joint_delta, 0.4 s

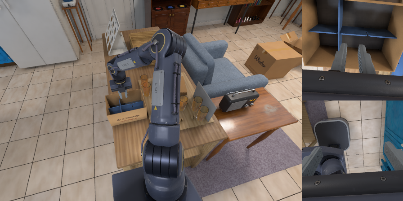R joints -10 4 -2 63 -22 114 -1, 370 -318 595, 0 0 -100, 0 -100 0, 110. L joints 65 34 -56 91 44 55 -42, -32 650 175, 0 0 -100, 100 1 0, 19. Torso joints 582. Base. Head 76 52. Camera -11 74 829, 15 60 -78, 97 -25 0

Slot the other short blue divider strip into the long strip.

R500500500499501500500500 L252440448669454379632510 B500500500
